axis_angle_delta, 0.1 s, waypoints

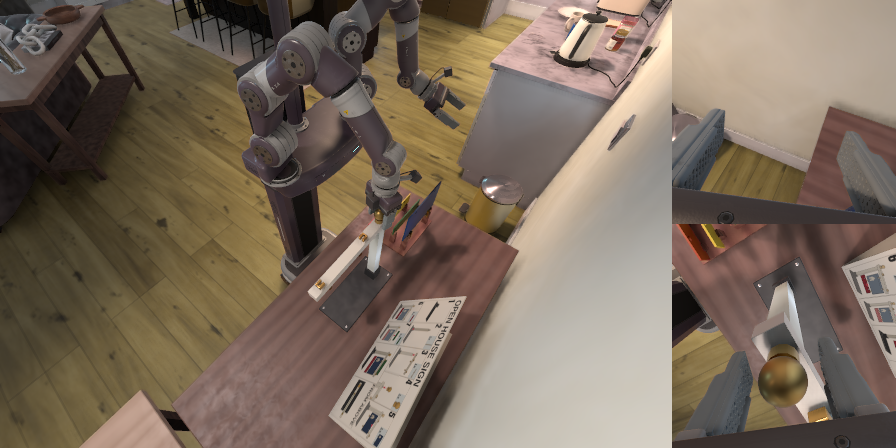R 381 -111 378, 0 2 -100, 95 -30 -1, 56. L 346 399 423, 81 30 -50, 29 -95 -10, 94. Base. Camera 630 -577 1071, -39 43 -81, 76 65 -2

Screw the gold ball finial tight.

right position: 0.1 -0.1 0.0; rotation: 0.01 -0.01 1.00 54.1
left position: 0.0 0.0 0.0
base: 0.0 0.0 0.0
